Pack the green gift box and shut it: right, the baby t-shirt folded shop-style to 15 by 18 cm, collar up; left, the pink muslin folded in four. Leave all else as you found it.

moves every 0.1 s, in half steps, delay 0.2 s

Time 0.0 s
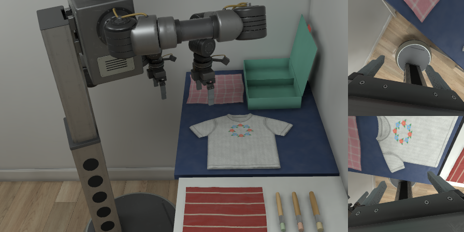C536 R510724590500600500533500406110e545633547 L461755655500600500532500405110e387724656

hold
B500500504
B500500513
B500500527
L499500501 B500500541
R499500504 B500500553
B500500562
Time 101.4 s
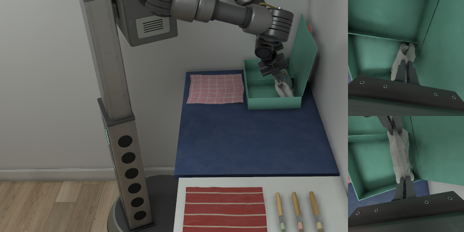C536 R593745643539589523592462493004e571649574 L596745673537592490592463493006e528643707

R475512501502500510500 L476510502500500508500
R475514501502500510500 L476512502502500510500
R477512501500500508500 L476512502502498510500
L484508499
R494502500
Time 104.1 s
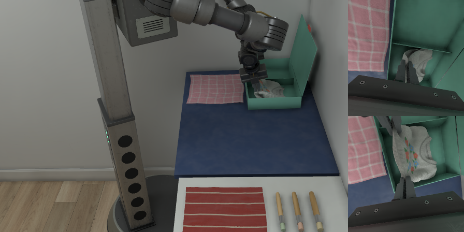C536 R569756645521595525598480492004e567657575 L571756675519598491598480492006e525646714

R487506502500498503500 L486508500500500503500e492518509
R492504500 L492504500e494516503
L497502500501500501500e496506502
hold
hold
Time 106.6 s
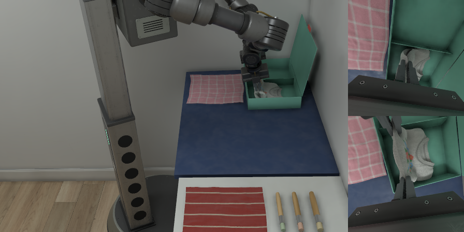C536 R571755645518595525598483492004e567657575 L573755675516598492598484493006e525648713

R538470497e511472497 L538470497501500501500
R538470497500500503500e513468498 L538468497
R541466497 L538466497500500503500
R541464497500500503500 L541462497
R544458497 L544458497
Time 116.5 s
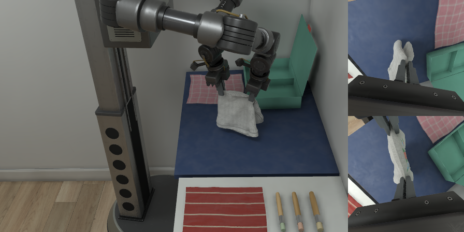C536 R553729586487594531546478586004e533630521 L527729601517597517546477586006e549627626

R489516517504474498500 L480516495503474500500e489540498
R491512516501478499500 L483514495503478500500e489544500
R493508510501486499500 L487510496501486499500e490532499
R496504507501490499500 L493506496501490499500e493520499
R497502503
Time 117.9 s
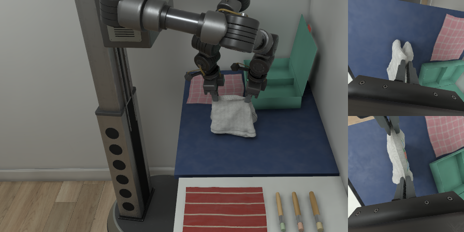C536 R550733592481593531524474594004e535632528 L521733599513596523524474594006e544638623

R502516513501500501500 L503516514e501502501
R506522520 L505520521501500499500e501498501
R507526528503500500500 L507524528503500500500e504504507
R508526535 L508526532503500500500
R510524539504500498500 L510526539504500498500
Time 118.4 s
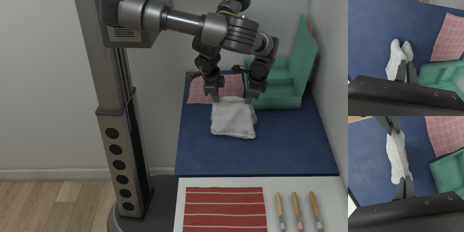C536 R551737594481593531524473593004e535635530 L522737602514596524524473593006e545638624

R510522542504500498500 L510522542504500498500
R510520542504500498500 L510522545504500498500
R510520542504500498500 L510520542504500498500
R510520542506500497500 L510520539504498498500
R508520538 L510518536504498498500
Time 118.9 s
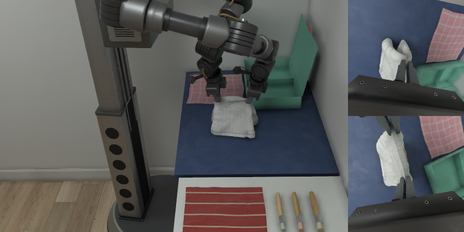C536 R553743605481592534524470592004e536641539 L524743612515595527524470592006e547642628

R508516532504500498500 L508516532504500498500
R508512527 L507514528
R503510520 L503510520503500500500
R502506513501500499500 L502506513
hold
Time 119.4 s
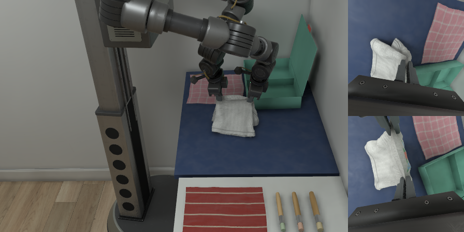C536 R556747613482591537524467591004e536646547 L526747621515594530523467591006e549646633

L501500501
R500500500
hold
hold
hold
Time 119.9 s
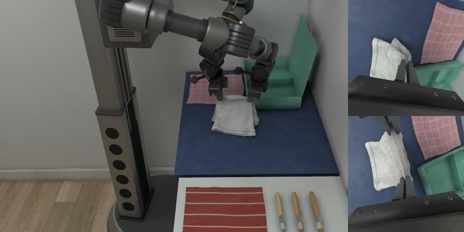C536 R556748614483591538523466591004e536647549 L527748622515594531523466591006e549646634

R498500496 L497500497
R498498493497498500500 L497500492499500501500
R497498483493498502500 L494500483493500502500
R494500478489500503500 L495500476489498503500
R492502471483500503500 L492500471483498503500
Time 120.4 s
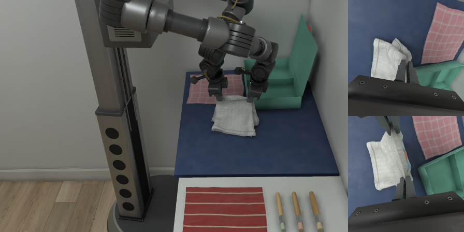C536 R556748613482591537523468592004e536647548 L526748621515594530523467592006e549646634

R492502465482500505500 L492502465482500505500
R490502461482500505500 L489502462482500505500
R489504459482500505500 L490504461482500505500
R490506461479498505500e505486518 L490506458479500505500e505514521
R490510461479498505500e505488521 L489510459479500505500e504524528
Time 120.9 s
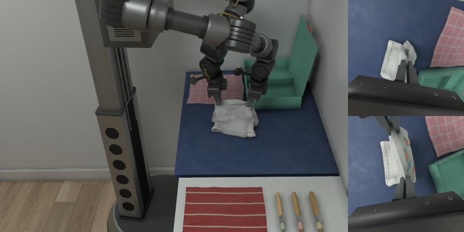C536 R554748605479595524524482595004e537644550 L524748612511598516524482595006e551646636

R490512464482500505500 L490510464482500505500e502526524
R490512466485500505500 L493510469486500503500
R494508475489500503500 L494508475489500503500
R497504483493500502500 L494506483493500502500
R498502493
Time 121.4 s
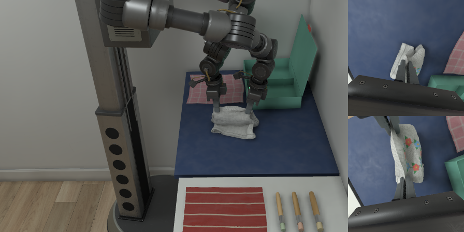C536 R551751595475596509524498597004e537643553 L522751603507600501525497597006e552651641

L500500497
hold
hold
hold
R496500493497500500500 L497502494494498500500
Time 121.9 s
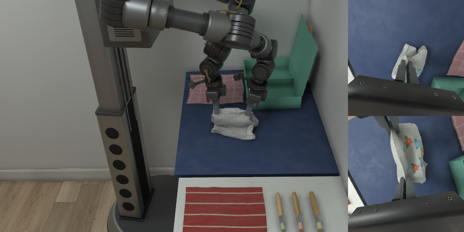C536 R551751594475596507524500597004e537643554 L522751601507600499525499597006e552651642

R494500486494500500500 L495502487493498502500
R492504473490500502500e497506494 L494504475490500502500
R490508464489500503500e494514489 L490506464490500502500
R489512454486500503500e494520486 L487512452486500503500e487524502
R488512448486500503500 L487514447486500503500e485536508
R487516447486500503500 L490516447486500503500e482536505
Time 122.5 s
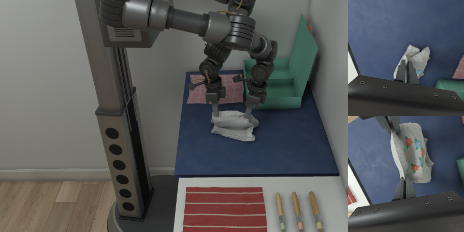C536 R549752589474596502524505597004e537644553 L520752597506600493524505597006e551653642

R486518448486500503500 L487516449486500503500
R486520448487500502500 L486520448487500502500
R487522449490500502500 L487520447489500500500
R488524448492500503500 L487524449490500502500e474528487
R489528451492500503500e487530485 L489526451490500502500e470538494
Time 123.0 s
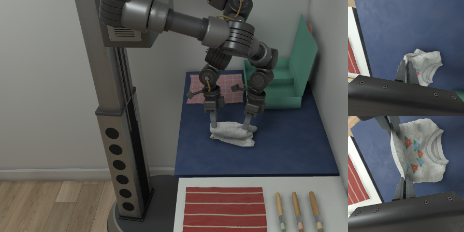C536 R546757575471595490524518595004e535648549 L517757582503598481524518596006e545661640

R489530454492500500500 L489530454492500503500e467536491
R487532455493500502500 L490532455493500502500e467528483
R490530458493498502500 L490530458493500502500e466528484
R492528465 L492528465494500500500e467532491
R495522476497500500500e487524493 L494520475e474522495
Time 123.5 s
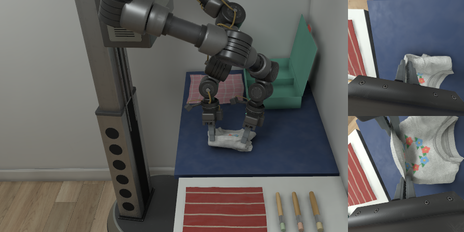C536 R543763563469594484524524594004e533654547 L514764571501597475524524594006e539668637

R495514485e488522492 L494514486497500500500
R498506493 L497506494
hold
hold
L500498500
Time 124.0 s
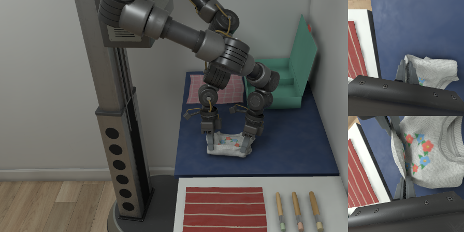C536 R542768557469593482524526594004e530659545 L512769565501596473523526594006e533673635

hold
hold
R499498501500500500510 L500498500500500500505
R499498501500500500518 L500498500500500500516
R500496500 L500496500
R500496500
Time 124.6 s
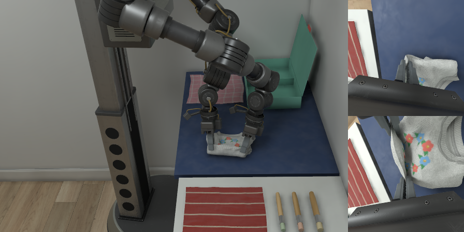C536 R542768558469593482524526594011e530658545 L512768565501596473523526594006e533672635

R500496500 L500496500
R500496500
R503494500500498500500 L501494501500498500500
R503490500500496500500 L500492503501494501500
R506484500503492500503 L500486506501490501500
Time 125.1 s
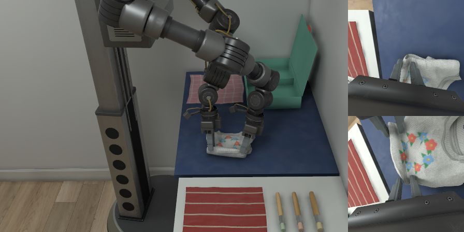C536 R542767557469593482524526594022e531658545 L512768565501596473523526594022e533672636

R510476498503488500504 L500480506501486501504
R511470497504484498500 L500474506503484503500
R513466495504480498500 L500472506503480503506
R511468494504480498500 L500474508503478503500
R508470494506480500504 L500476511503480503500
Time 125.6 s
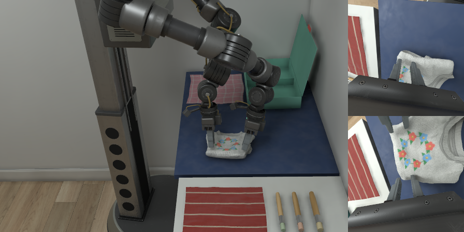C536 R544763557471594481516524596026e532654542 L513764566502597474514525596026e535672636

R505472494506482500500 L500482511503480503500
R504472493506480500500 L500486511503478503503
R501474493507474498500 L502494513504474504500
R497478489507470498504 L500498514504470504500
R494480483507466498500e497478465 L500500514504466504500
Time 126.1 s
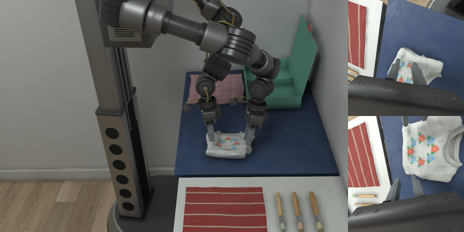C536 R546755555475595481498520598030e534646537 L513758568504597477495523597031e536672638

R492480479510464498500e491486454 L500500514503464506503
R491480478510462498500e488484448 L502502516504464507500
R488482475510462498504e487486449 L502502516506464505500
R485484475510462498500e486486451 L501500517506464505500
R485484475510462498500e483488451 L499500518504464504504
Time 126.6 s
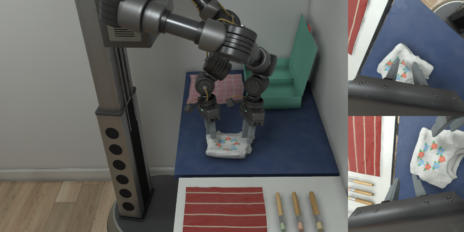C536 R544749551484597482466512593037e532640524 L513758573506598483463518591034e533676640

R485486481508462497500e482486452 L501502520504464504500
R485490483508464497504 L501502520506464505500
R484492488510464498500 L502502521506464505500
R481492491508462500500 L501502523504464504503
R480492492510462498500e480496462 L501504523504464504500e503500506
